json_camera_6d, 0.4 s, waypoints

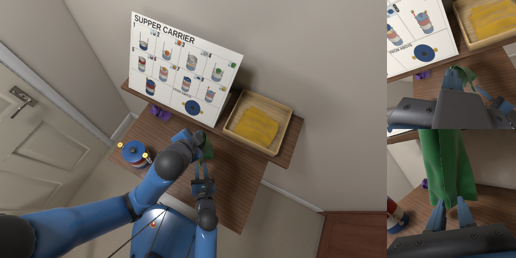R 31 166 830, -8 -72 69, 100 -7 5, 26. L 15 22 654, 32 -29 90, 59 81 4, 2. Base. Camera 1037, 2 -40 -92
{"right": {"position": [0.031, 0.166, 0.830], "rotation": [-0.010, -0.688, -0.726, 0.997, -0.067, 0.049], "gripper": 0.026}, "left": {"position": [0.015, 0.022, 0.654], "rotation": [0.739, -0.518, -0.430, 0.591, 0.806, 0.045], "gripper": 0.002}, "base": [0.000, 0.000, 0.000]}

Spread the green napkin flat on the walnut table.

{"right": {"position": [0.031, 0.166, 0.829], "rotation": [-0.017, -0.693, -0.721, 0.996, -0.075, 0.049], "gripper": 0.014}, "left": {"position": [0.015, 0.021, 0.654], "rotation": [0.741, -0.515, -0.431, 0.588, 0.807, 0.045], "gripper": 0.003}, "base": [0.000, 0.001, 0.000]}
